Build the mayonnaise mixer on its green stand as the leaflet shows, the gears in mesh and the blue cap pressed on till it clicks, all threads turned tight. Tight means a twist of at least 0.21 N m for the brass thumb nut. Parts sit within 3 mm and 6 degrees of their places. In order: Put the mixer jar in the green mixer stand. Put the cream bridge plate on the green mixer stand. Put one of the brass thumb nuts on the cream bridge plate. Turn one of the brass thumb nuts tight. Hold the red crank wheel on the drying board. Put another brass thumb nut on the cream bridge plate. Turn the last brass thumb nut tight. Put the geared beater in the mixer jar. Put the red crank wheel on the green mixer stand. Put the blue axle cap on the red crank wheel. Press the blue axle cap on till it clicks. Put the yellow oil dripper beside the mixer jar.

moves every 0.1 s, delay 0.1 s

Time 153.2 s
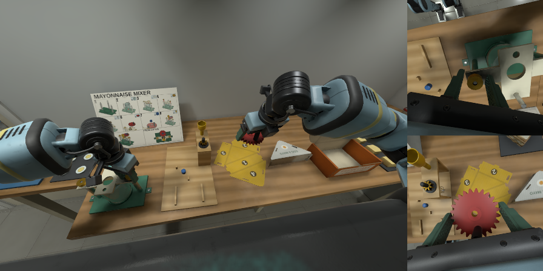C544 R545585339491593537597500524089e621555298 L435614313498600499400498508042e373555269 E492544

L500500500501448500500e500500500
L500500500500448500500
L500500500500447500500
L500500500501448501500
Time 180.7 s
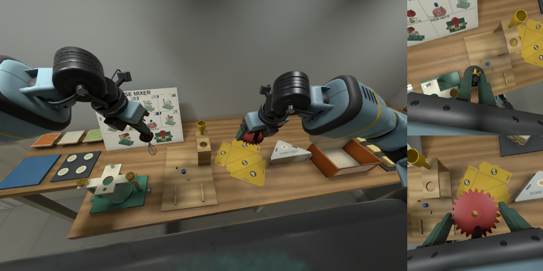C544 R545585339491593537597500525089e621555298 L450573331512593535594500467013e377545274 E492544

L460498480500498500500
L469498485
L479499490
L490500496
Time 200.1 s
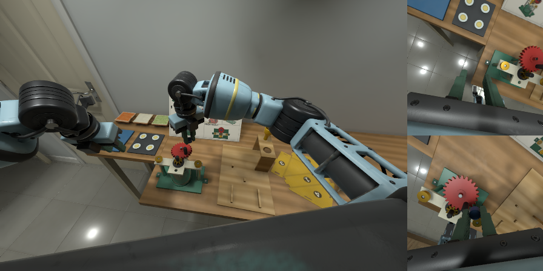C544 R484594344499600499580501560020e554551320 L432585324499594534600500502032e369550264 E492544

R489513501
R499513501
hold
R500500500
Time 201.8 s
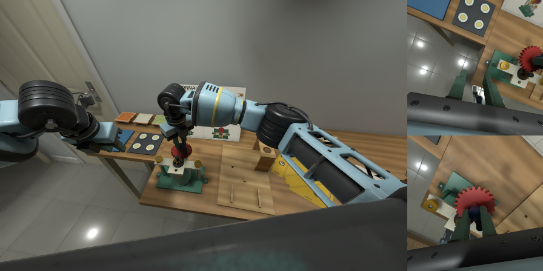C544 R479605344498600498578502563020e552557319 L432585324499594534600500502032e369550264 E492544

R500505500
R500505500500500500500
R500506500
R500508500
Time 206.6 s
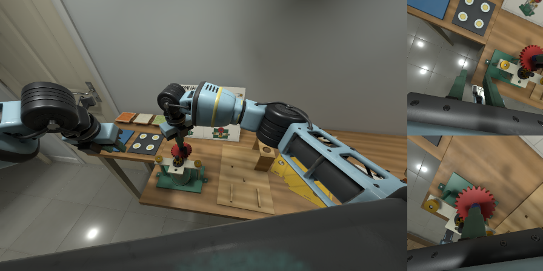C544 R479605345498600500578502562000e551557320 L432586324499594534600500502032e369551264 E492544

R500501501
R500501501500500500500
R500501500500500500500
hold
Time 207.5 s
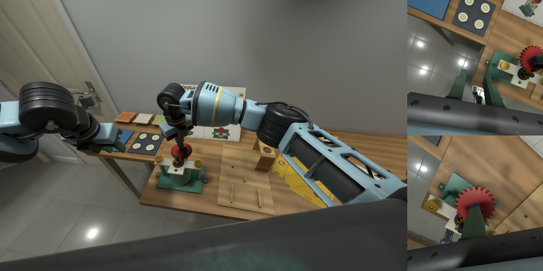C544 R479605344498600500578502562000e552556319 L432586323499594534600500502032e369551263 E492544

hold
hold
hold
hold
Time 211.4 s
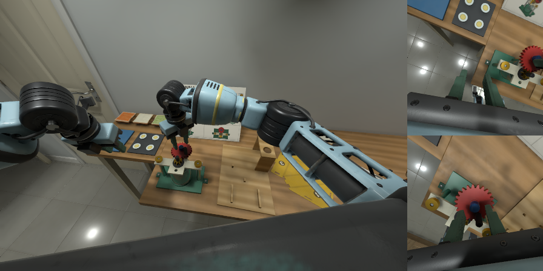C544 R482597345498600500580501560039e555553320 L432586324499594534600500502032e369551263 E492544

R544482511505509501500
R551492512505510501504
R553494512505511502500
R553494512505511502503
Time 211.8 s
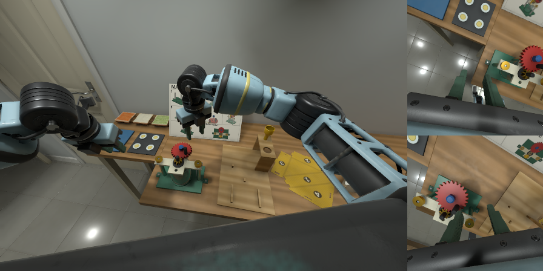C544 R500591349497600507587499550047e576551320 L432586324499594534600500502032e369551263 E492544

R553494512505511501500
R552494512505511501503
R553494513505511501500
R553494513505511501503
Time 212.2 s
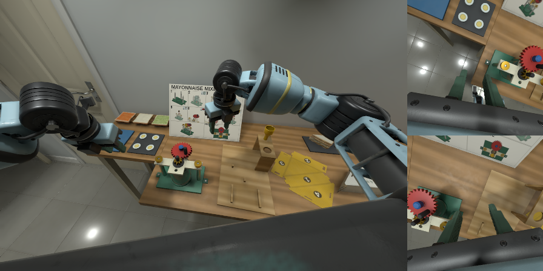C544 R524589354496599516594498534053e597550314 L432586324499594534600500502032e369551263 E492544

R553494512505511501500
R553494512505511502503
R553494512505512502500
R553494512505511501503
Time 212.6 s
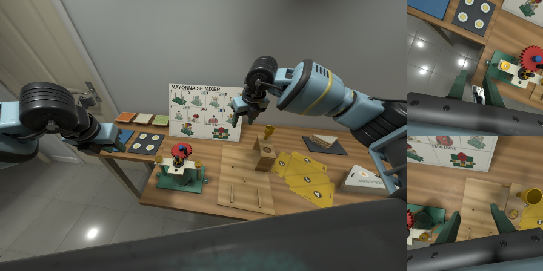C544 R547586359497597524598499517059e613550305 L432586324499594534600500502032e369551263 E492544

R553494512505511501500
R550497512505511501500
R546505511505510501500
R534513508503507501500
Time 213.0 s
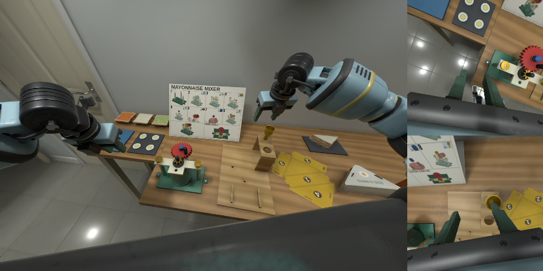C544 R570584365500595532600500500062e625550295 L432586324499594534600500502032e369551263 E492544

R517519503
R504517501501501500503
R499508500
hold
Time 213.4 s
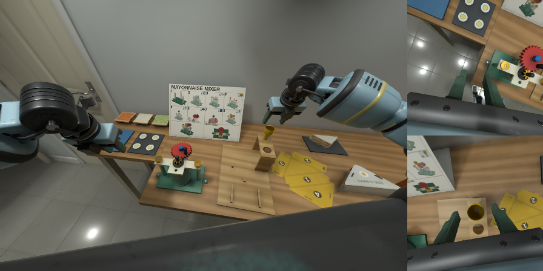C544 R576591366501594534600501496065e628553292 L432586323499594534600500502032e369551263 E492544

hold
hold
hold
hold
R499510500
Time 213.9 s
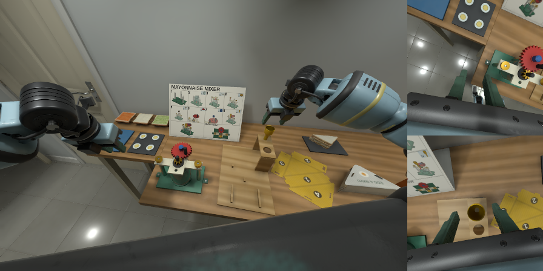C544 R576591366501594534600501496065e628553292 L432586324499594534600500502032e369551263 E492544

R499519499
R499522499500499501500
R500520500
R500519500e501503499
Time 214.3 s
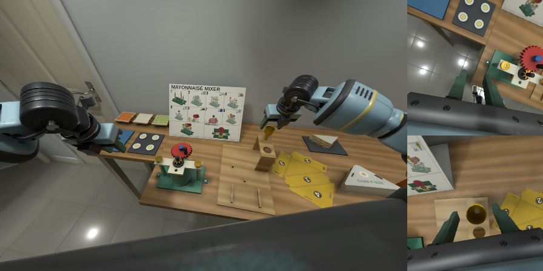C544 R576599366500594534600501496065e628556291 L432586324499594534600500502032e369551263 E492544

R500517500
R500509500
hold
hold
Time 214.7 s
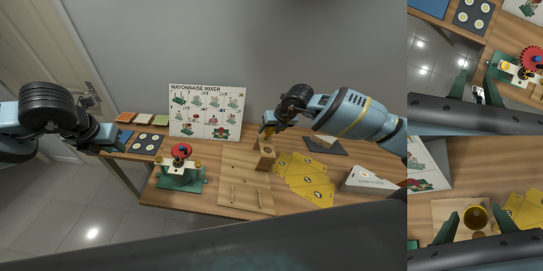C544 R576604366500594534600501496065e628556291 L432586323499594534600500502032e369551263 E492544

R500500500500500500463
hold
R500500500
hold
hold
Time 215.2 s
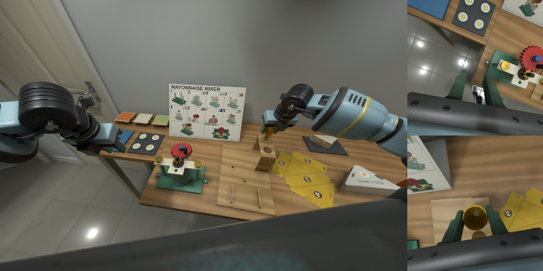C544 R576604366500594534600501496039e628556291 L432586323499594534600500502032e369551263 E492544

hold
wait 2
R500488500
R499476499
R489468496500498500500
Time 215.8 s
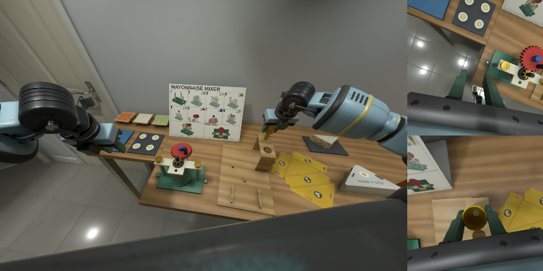C544 R575597365500594534600501496039e628555291 L432586323499594534600500502032e369551263 E492544

R477469491499495500500
R464479486499491500500
R455492482500489500500
R451497480500488500500
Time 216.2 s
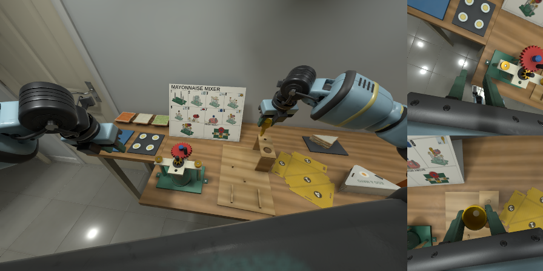C544 R561590359496594534600501508039e624553296 L432586323499594534600500502032e369551263 E492544

R451496480500488500500e481498517
R451496480500488500500e479497518
R451497480500488501500e476499518
R450499479500488501500e473501519
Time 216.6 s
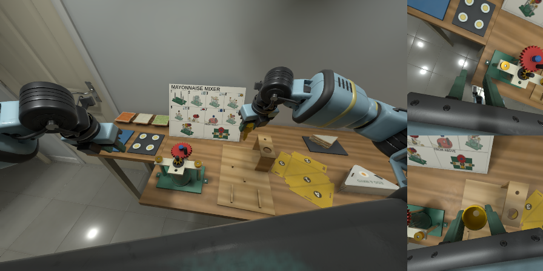C544 R540589351490594532596501526039e615552304 L432586323499594533600500502032e369551264 E492544

R451497479500488500500e471499519
R451497479500488500500
R451496480500489501500
R451497480500489500500
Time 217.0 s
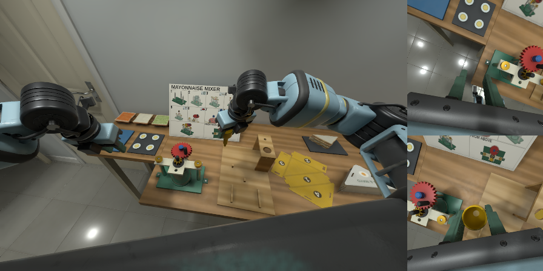C544 R518587342484594530590501543039e601552312 L432586324499594534600500502032e369551264 E492544

R451497479500488500500
R451497479500488501500
R452497479500488501500
R451497479500488500500
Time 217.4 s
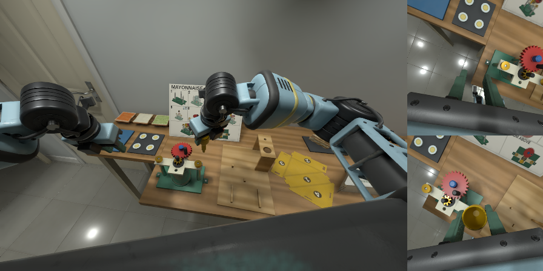C544 R497586333479594527581502558039e583552318 L432586324499594534600500502032e369551264 E492544

R451498480500488500500
R455503481500489500500
R461509483500490501500e467501502
R476515489500494501500
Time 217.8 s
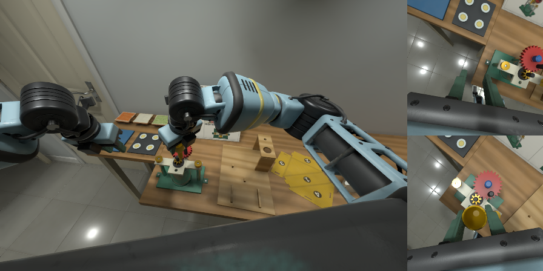C544 R477587324475594523570501571039e565551320 L432586324499594534600500502032e369551263 E492544

R491517496
R499511499
hold
hold
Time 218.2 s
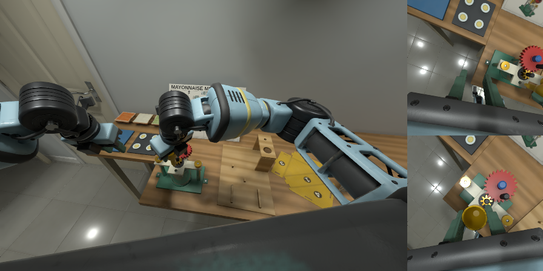C544 R474592323474594523569502572039e564554320 L432586323499594534600500502032e369551263 E492544

R500500500
R500501500
R501507500500499500500
R501513499
R501514499
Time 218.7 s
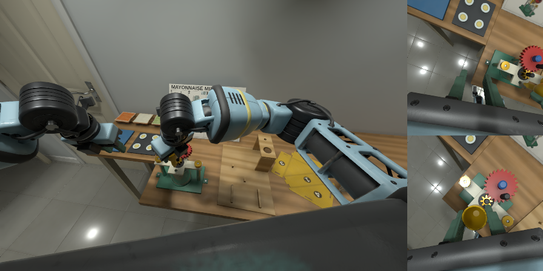C544 R475595323474594522569502573039e564556320 L432586323499594534600500502032e369551263 E492544

R500512499
R500507499
hold
hold
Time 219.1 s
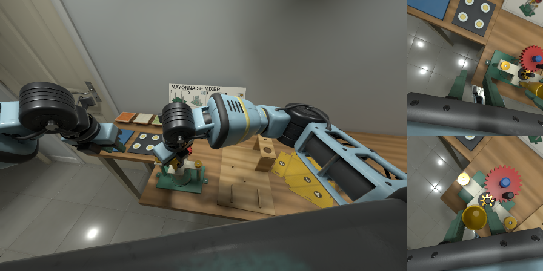C544 R475598323474594522569502573039e564557320 L432586323499594534600500502032e369551263 E492544

hold
R500501501
R500503501
R500504500
R500505500
R500505500
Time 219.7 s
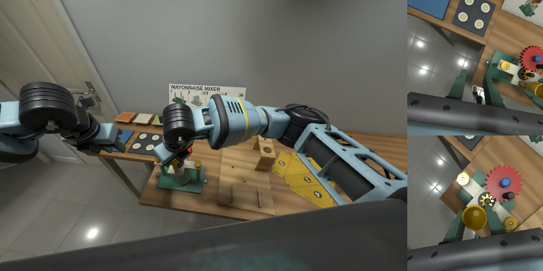C544 R475599323474594522569502573039e565558320 L432586323499594534600500502032e369551263 E492544

R500505500
R500505500
R500505500
R500504500
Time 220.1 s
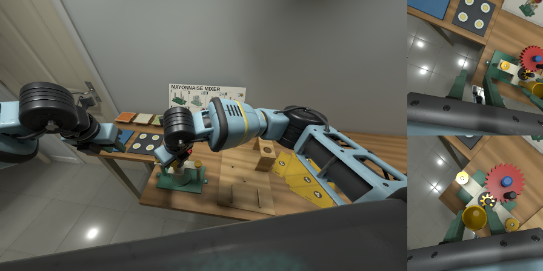C544 R475602323474594522569502573039e565560319 L432586323499594534600500502032e369551263 E492544

R500504500
R500505500
R500505500
R500504500
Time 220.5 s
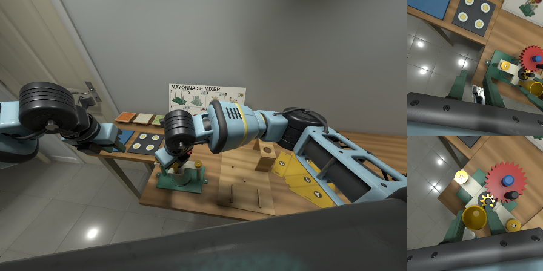C544 R475604323474594522569502573039e565560319 L432586323499594534600500502032e369551263 E492544

hold
R500500500
hold
hold
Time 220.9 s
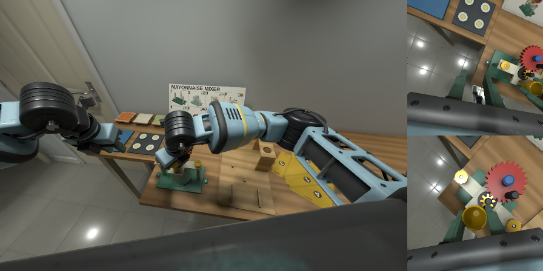C544 R475604323474594522569502573039e565560319 L432586323499594533600500502032e369551263 E492544

hold
hold
hold
R500500500500500500519
hold
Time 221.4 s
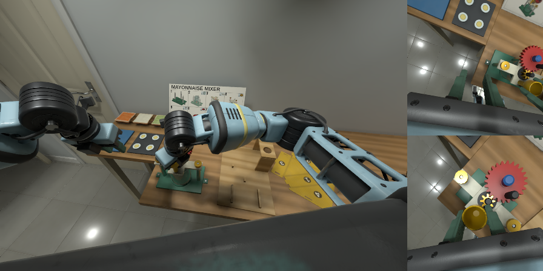C544 R475604323474594522569502573039e565560319 L432586323499594534600500502032e369551263 E492544

hold
hold
R500495500
R500485500
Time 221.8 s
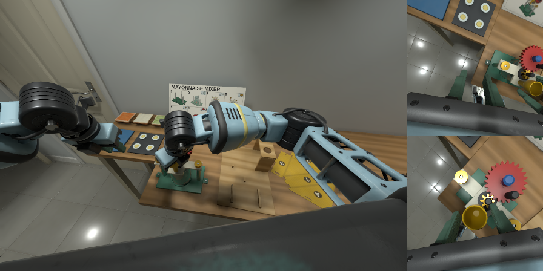C544 R475603323474594522569502573058e565560319 L432586323499594534600500502032e369551263 E492544

R503475501500501500500
R509467502500502500500
R521469505500505500500
R536481509500509499500
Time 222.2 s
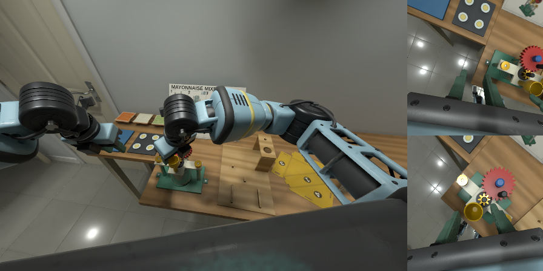C544 R479590324475594524571502570058e568553320 L432586323499594534600500502032e369551263 E492544

R546493511500511499500
R549497512500511500500
R549497511500511500500
R549497511500512499500
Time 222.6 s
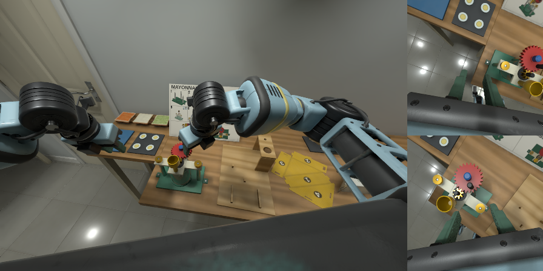C544 R500588328479594528582501557058e586553317 L432586323499594534600500502032e369551263 E492544

R548497511500512499500
R548498511500511499500
R549498511500511499500
R549497511500511500500e539495479
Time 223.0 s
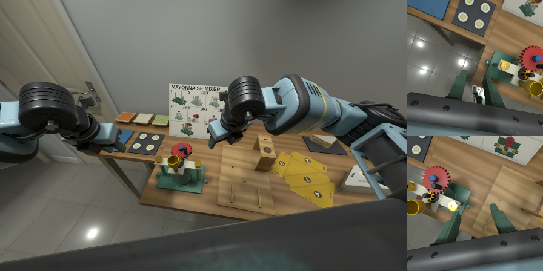C544 R521587333485594531591500542058e604553310 L432586323499594534600500502032e369551263 E492544

R547497510500511500500e537494478
R545497510500511499500
R538498509500509499500
R529498507500507500500
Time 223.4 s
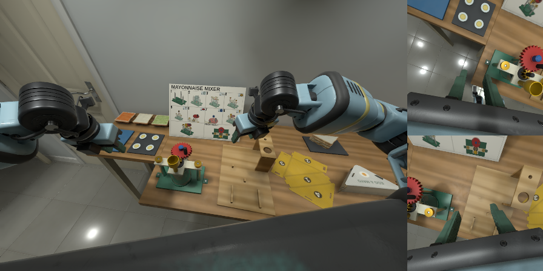C544 R541585337490594533596500527058e618551301 L432586323499594534600500502032e369551263 E492544

R517499504500504500500
R507500501
hold
hold
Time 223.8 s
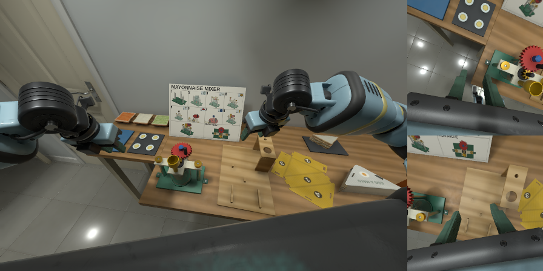C544 R545585338491594533597500524058e622551298 L432586323499594534600500502032e369551263 E492544

hold
hold
hold
hold
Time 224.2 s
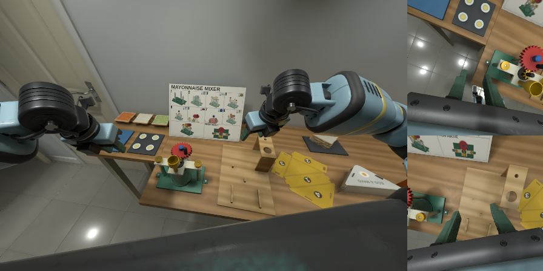C544 R545585338492594533597500524058e622551298 L432586323499594534600500502032e369551263 E492544

hold
hold
hold
hold
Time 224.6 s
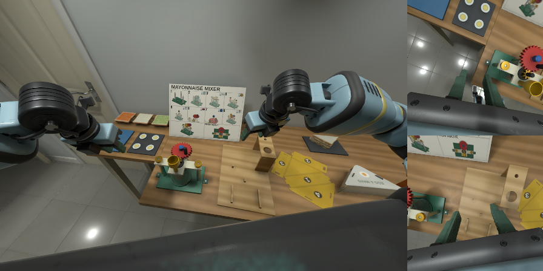C544 R545585338492594533597500524058e622551298 L432586323499594534600500502032e369551263 E492544

done
